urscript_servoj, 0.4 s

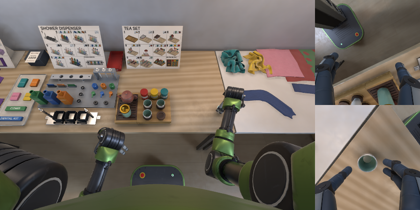R joints 21 6 93 -15 -62 -156, 523 -418 871, 0 0 -100, -74 67 1, 71, tips 0 -45 145, 12 43 147, -12 44 147. L joints -17 -33 134 -37 -87 -111, 282 229 917, 0 0 -100, 58 82 0, 126, tips 0 75 145, 12 -74 146, -12 -74 146. Torso joints 707. Base. Head 0 62. Camera 96 0 1694, 47 0 -88, 0 -100 0
servoj([0.3687, 0.0972, 1.6276, -0.2628, -1.0796, -2.7254]) # right
rq_move(111) # right
set_thumb([0.000, -0.045, 0.145]) # right
set_index([0.012, 0.043, 0.147]) # right
set_middle([-0.012, 0.044, 0.147]) # right
servoj([-0.2933, -0.5845, 2.3382, -0.6539, -1.5125, -1.9329]) # left
rq_move(0) # left
set_thumb([0.000, 0.075, 0.145]) # left
set_index([0.012, -0.074, 0.146]) # left
set_middle([-0.012, -0.074, 0.146]) # left
set_torso([0.707])
set_base([0.000, 0.000, 0.0000])
set_head([-0.0012, 1.0815])

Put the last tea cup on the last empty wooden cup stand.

servoj([0.3640, 0.0954, 1.5397, -0.2886, -0.9918, -2.6921]) # right
rq_move(110) # right
set_thumb([0.000, -0.046, 0.145]) # right
set_index([0.012, 0.044, 0.147]) # right
set_thumb([0.000, 0.076, 0.145]) # left
set_index([0.012, -0.074, 0.147]) # left
set_middle([-0.012, -0.074, 0.147]) # left
set_head([-0.0023, 1.0806])
